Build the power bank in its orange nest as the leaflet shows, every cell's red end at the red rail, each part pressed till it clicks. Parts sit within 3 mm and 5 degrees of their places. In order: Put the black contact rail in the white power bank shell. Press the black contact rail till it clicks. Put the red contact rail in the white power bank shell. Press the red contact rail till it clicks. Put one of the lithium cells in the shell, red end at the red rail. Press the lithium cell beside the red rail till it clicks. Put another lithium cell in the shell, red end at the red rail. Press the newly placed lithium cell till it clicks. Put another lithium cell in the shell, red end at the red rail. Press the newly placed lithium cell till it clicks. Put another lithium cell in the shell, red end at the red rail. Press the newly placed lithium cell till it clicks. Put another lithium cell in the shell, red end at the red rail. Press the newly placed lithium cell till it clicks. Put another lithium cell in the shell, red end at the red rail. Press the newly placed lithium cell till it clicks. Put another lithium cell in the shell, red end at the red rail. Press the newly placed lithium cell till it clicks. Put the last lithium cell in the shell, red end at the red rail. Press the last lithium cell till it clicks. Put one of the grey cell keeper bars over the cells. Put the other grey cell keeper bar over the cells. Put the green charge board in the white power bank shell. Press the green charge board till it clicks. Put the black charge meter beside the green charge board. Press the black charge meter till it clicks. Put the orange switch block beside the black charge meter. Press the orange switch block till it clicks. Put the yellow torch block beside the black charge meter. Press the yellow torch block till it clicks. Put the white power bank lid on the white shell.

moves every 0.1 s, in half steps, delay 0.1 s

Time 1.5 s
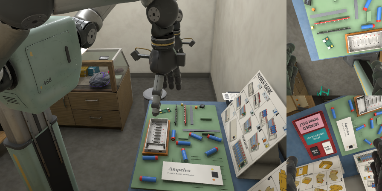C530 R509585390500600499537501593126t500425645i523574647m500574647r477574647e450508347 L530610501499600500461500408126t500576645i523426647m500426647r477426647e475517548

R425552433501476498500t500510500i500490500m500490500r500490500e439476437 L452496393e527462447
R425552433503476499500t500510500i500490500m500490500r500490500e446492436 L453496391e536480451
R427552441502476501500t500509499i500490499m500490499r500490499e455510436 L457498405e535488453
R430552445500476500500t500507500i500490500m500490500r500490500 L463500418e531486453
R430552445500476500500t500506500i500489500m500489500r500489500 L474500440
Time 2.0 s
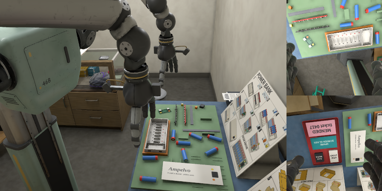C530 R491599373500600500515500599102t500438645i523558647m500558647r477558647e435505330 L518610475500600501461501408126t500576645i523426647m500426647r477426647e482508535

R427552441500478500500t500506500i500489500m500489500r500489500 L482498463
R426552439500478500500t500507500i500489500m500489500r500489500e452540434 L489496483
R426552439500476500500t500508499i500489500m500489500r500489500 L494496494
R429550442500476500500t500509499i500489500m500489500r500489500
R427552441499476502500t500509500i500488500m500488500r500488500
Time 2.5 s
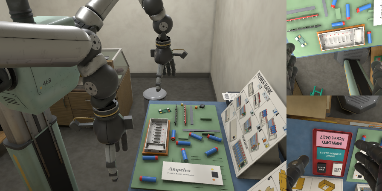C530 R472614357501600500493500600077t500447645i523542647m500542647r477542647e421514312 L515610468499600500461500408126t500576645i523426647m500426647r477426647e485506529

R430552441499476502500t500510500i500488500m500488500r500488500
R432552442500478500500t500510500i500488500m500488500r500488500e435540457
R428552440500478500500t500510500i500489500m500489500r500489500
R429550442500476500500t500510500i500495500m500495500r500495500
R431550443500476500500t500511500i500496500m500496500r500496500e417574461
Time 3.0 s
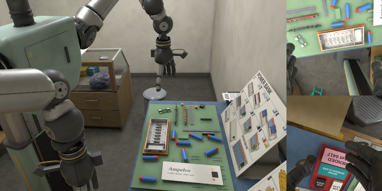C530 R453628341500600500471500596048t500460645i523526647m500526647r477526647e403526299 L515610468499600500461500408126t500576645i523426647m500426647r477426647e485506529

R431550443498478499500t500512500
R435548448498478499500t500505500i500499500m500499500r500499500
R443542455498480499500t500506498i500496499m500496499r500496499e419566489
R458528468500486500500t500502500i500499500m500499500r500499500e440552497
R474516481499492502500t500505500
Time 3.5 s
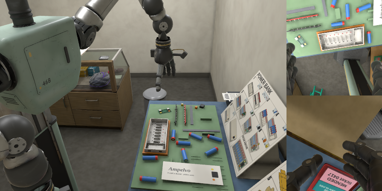C530 R438640328501600501454500589035t500470645i523523647m500523647r477523647e379545291 L515610468499600500461500408126t500576645i523426647m500426647r477426647e485506529

R489506491t500505499i500498499m500498499r500498499
Rt500511497i500495498m500495498r500495498
R499498502t500502500i500501500m500501500r500501500 L499500502
Rt500499501
hold
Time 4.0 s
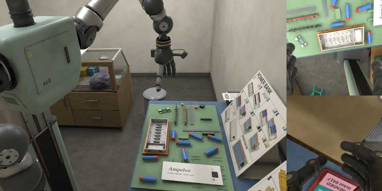C530 R435642325500600500451500587024t500478644i523520646m500520646r477520646e374549291 L515610468499600500461500408126t500576645i523426647m500426647r477426647e485506529

hold
L496498503
R499496502
L496498503
hold
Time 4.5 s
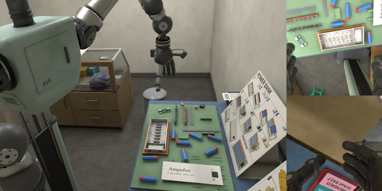C530 R435642325500600500451500587029t500476645i523523646m500523646r477523646e374549291 L515610468499600500461500408126t500576645i523426647m500426647r477426647e485506529

hold
hold
B500502503
B501508511
B503517523
B504526534
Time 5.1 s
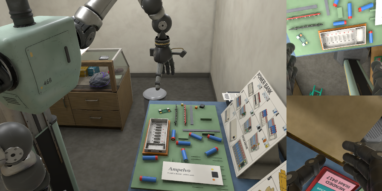C530 R438642327500600501449499586029t500476645i523523646m500523646r477523646e377549292 L515609471500600501463501407126t500576645i523426647m500426647r477426647e484506532

B504534545
B505541556
B506547564
B506552570
B505555574
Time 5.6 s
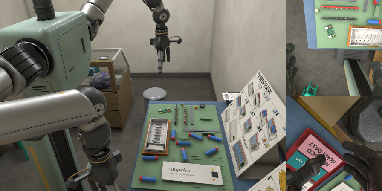C530 R469642358500600500433499574029t500476645i523523646m500523646r477523646e413549309 L516610515499600500483500402126t500576645i523426647m500426647r477426647e475506565

B505556576
B506557577
L496498503 B506556576
B505554574
B505550568
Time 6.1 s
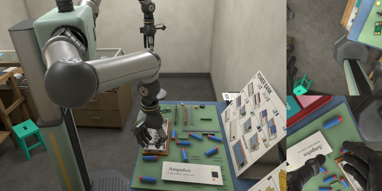C530 R501642412500600500415500552029t500476645i523523646m500523646r477523646e460549348 L502610576499600500511500401126t500576645i523426647m500426647r477426647e448506611

B505545561
R496500495501500498500 B505539553
B504531542
B503523532
B502514521
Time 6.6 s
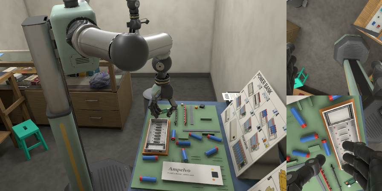C530 R513642454500600500406500534029t500476645i523523646m500523646r477523646e488549386 L481610615499600499531500405126t500576645i523426647m500426647r477426647e420506640

B501505508
hold
hold
hold
hold
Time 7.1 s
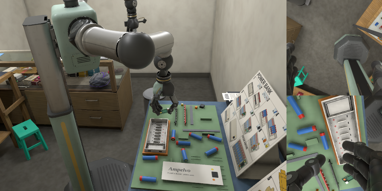C530 R515642458500600500405500532029t500476645i523523646m500523646r477523646e492549393 L479610618499600500533500406126t500576645i523426647m500426647r477426647e415506644

hold
hold
hold
hold
R517516532501496503500t500501500i500499500m500499500r500499500
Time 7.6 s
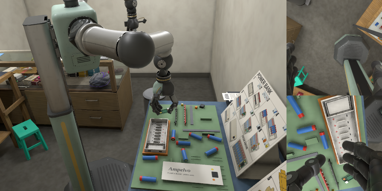C530 R515642459500600500405500532029t500476645i523523646m500523646r477523646e492549393 L478610618499600500533500406126t500576645i523426647m500426647r477426647e415506644

R536534568501490507500t500505500i500495500m500495500r500495500e588478576
R544546586501488510500
R544552586503488511500t500505500i500495500m500495500r500495500e585510590
R540554577502488508500t500505500i500495500m500495500r500495500e570526584
R533556569503490506500t500501500i500501500m500501500r500501500
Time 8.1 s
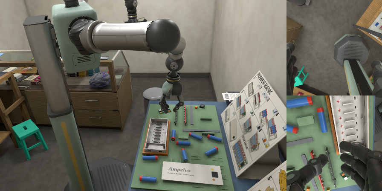C530 R524653477492600501403492523019t500480645i523517646m500518646r477518646e511547411 L479610619499600500533500406126t500576645i523426647m500426647r477426647e415506644

R530556562503492506500t500504499i500498500m500498500r500498500
R527550554504492505500t500501500
R520536538503494504500i500499500m500499500r500499500
R512522525t500504499i500498499m500498499r500498499
R504508509t500501500i500499500m500499500r500499500
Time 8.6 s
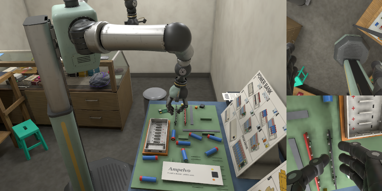C530 R531666492486599502402486516014t500483645i523515646m500515646r477516646e522554430 L479610618499600500533500406126t500576645i523426647m500426647r477426647e415506644

Rt500501500
R498498499t500503499i500498500m500498500r500498500
Rt500500501i500499500m500499500r500499500
R500502500500498500500t500501500
R499518502t500499501
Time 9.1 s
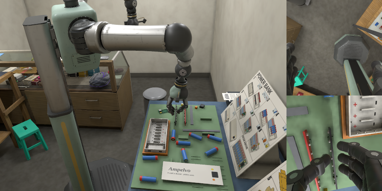C530 R532667493486599502402486516010t500486644i523514646m500514646r477514646e523555431 L478610618499600500533500406126t500576645i523426647m500426647r477426647e414506644

R496536503501498498500
R495538502
R496528500
R498518499
R498510499
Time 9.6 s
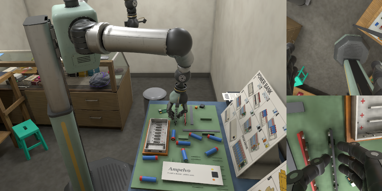C530 R531675493487599502402487515011t500484645i523514646m500514646r477514646e524560433 L478610618499600500533500406126t500576645i523426647m500426647r477426647e415506644

hold
hold
hold
R497502498t500504500i500497500m500497500r500497500
R497502498499502502500t500505500i500496500m500496500r500496500
R497502498t500505500i500496500m500496500r500496500
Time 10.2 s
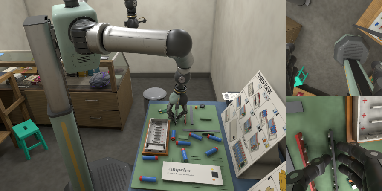C530 R531676493487599502402487514010t500485645i523513646m500513646r477513646e524561434 L478610618499600500533500406126t500576645i523426647m500426647r477426647e415506644

Rt500505500i500496500m500496500r500496500
Rt500505500i500496500m500496500r500496500
Rt500500499i500496500m500496500r500496500
Rt500502499i500501500m500499500r500499500
R498498499t500505497i500499499m500499499r500499499
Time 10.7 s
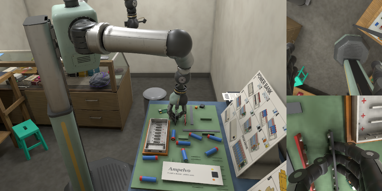C530 R531677493486599502402486515001t500489646i523508647m500509647r477509647e524561434 L478610618499600500533500406126t500576645i523426647m500426647r477426647e415506644

R498492499t500510497i500498499m500498499r500498499
R498482499t500511495i500496498m500497498r500497498
R498460499t500509496m500496498r500496498e500472496
R495442497
R484438487498500499500
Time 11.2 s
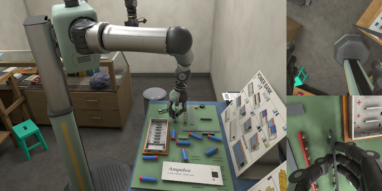C530 R531671493486599502402486515000t500491645i523508646m500509646r477509646e524558433 L479610618499600500533500406126t500576645i523426647m500426647r477426647e415506644

R466448470496500500500
R449462451495500502500
R434476438492500502500
R426488432490500501500
R422494430489500503500e473498453
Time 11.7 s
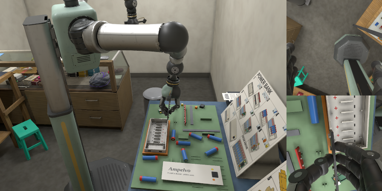C530 R519660481486599497402487516000t500491645i523508646m500509646r477509646e519552422 L478610618499600500533500406126t500576645i523426647m500426647r477426647e415506644

R424502431491500504500e471502457
R429510433492500502500e471510461
R434514438492500502500
R440514446492500502500
R458510461
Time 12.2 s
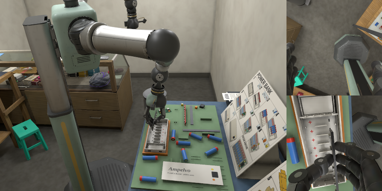C530 R502662465484598490402486517000t500491645i523508646m500509646r477509646e510554409 L478610618499600500533500406126t500576645i523426647m500426647r477426647e415506644

R474506477496500500500
R487502491
hold
hold
hold
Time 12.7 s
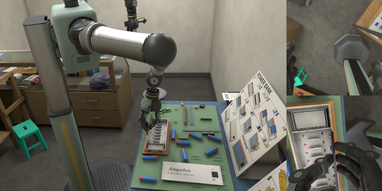C530 R496664459484598487402487518000t500491645i523508646m500509646r477509646e508556406 L479610618499600500533500406126t500576645i523426647m500426647r477426647e415506644

R501508498502500505500
R502516497502500508500
R502520497e497518496 Le503500499
R498520499e499520502
R498516499e503514504
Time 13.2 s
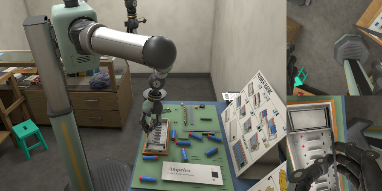C530 R497667459480597487403483517000t500491645i523508646m500509646r477509646e508558406 L478610618499600500533500406126t500576645i523426647m500426647r477426647e415506644

R497508501
hold
R495500502
R496502500
R497506501
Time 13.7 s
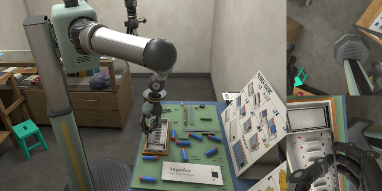C530 R496669459480597487403483518000t500491645i523508646m500509646r477509646e508560406 L478610618499600500533500406126t500576645i523426647m500426647r477426647e415506644

R498506499
R497506501
R498502503
R500500504
hold
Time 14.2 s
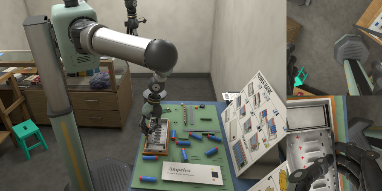C530 R496671459480597487403483517000t500491645i523509646m500509646r477509646e509560407 L478610618499600500533500406126t500576645i523426647m500426647r477426647e415506644

hold
R497498501502500501500
hold
hold
R498500499t500506498i500497499
